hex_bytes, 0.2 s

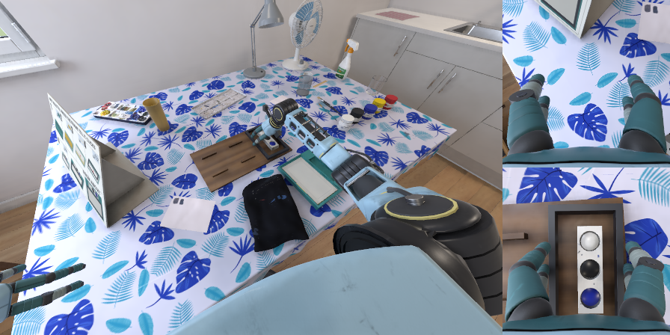R 65 532 605, -24 88 42, 87 0 50, 104, tips 19 -57 132, 19 63 132, -19 66 131, -19 -67 130. L -455 444 35, -1 86 50, 100 0 2, 112, tips 19 66 131, 19 -66 131, -19 -66 131, -19 66 131. Base. Head -26 52. Camera 566, 0 79 61, 100 0 0

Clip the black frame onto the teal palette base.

8317F97A38008008004C780084D80580078B81180078C813800873813800800800800800800000800800800800800800800800800800800800800800800800800
